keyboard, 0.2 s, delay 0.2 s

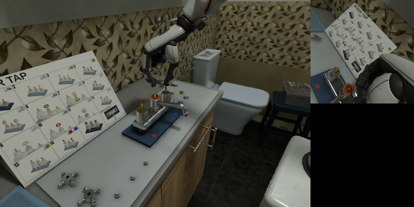R 11 267 605, 0 100 1, -99 -1 14, 26, tips 22 42 176, 34 89 178, 9 89 178, -14 61 80, -31 59 72. Base. Camera 453, -1 52 86, 100 2 0

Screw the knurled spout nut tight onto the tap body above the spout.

> a3 f5 s3 q3 x15
